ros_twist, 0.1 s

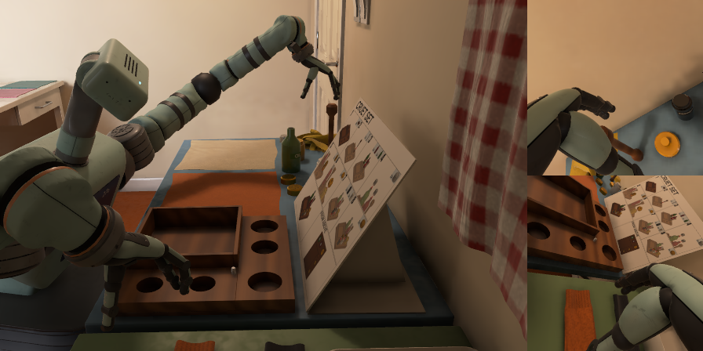R 454 -359 141, 0 -1 -100, 57 82 0, 81, tips 13 -10 103, 18 89 104, 3 90 105. L 632 508 213, -3 -18 -98, -94 -33 9, 81, tips 13 10 103, 18 -89 104, 3 -90 105. Base. Camera 671 -783 482, -15 92 -37, 99 15 -2

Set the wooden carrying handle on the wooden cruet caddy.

right_twist: {linear: {x: 0.000, y: 0.000, z: 0.000}, angular: {x: 0.00, y: 0.00, z: 0.00}}
right_gripper: {position: 0.081}
right_thumb: {thumb_x: 0.000, thumb_y: 0.000, thumb_z: 0.000}
right_index: {index_x: 0.000, index_y: 0.000, index_z: 0.000}
right_middle: {middle_x: 0.000, middle_y: 0.000, middle_z: 0.000}
left_twist: {linear: {x: 0.019, y: 0.079, z: 0.045}, angular: {x: 0.40, y: -0.04, z: 0.16}}
left_gripper: {position: 0.081}
left_thumb: {thumb_x: 0.000, thumb_y: 0.000, thumb_z: 0.000}
left_index: {index_x: 0.000, index_y: 0.000, index_z: 0.000}
left_middle: {middle_x: 0.000, middle_y: 0.000, middle_z: 0.000}
cmd_vel: {linear: {x: 0.000, y: 0.000}, angular: {z: 0.00}}
